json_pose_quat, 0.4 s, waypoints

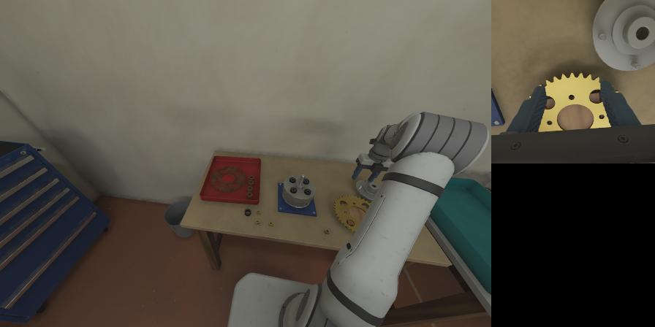R 605 -274 151, 0 0 -100, -2 -100 0, 60. Base. Head 10 42. Camera 6 165 703, 73 13 -67, 18 -98 0
{"arm": {"position": [0.605, -0.274, 0.151], "rotation": [0.001, 1.000, -0.008, -0.001], "gripper": 0.060}, "base": [0.000, 0.000, 0.000], "head": [0.176, 0.734]}

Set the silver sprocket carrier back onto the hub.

{"arm": {"position": [0.635, -0.377, 0.106], "rotation": [0.002, 1.000, 0.010, 0.001]}, "head": [0.174, 0.732]}
